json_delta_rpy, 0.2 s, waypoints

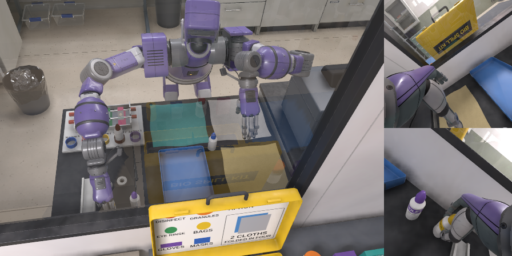R 691 -405 54, 3 0 -100, 100 9 3, 28, tips 15 24 124, 24 67 126, 6 67 126, -10 42 56. L 546 88 262, 0 0 -100, -100 0 0, 96, tips 15 12 123, 21 -106 124, 4 -106 125, -13 -107 122. Base. Camera 1295 -255 1169, -63 14 -76, 16 99 5

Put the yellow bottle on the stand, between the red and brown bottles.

{"right": {"position": {"x": 0.0, "y": 0.0, "z": 6.0}, "grip": 0.14, "thumb": {"thumb_x": 1.3, "thumb_y": 13.5, "thumb_z": -3.0}, "index": {"index_x": -1.1, "index_y": -6.8, "index_z": -1.2}, "middle": {"middle_x": -0.1, "middle_y": -5.9, "middle_z": -2.0}, "ring": {"ring_x": 0.0, "ring_y": 0.0, "ring_z": -0.1}}}
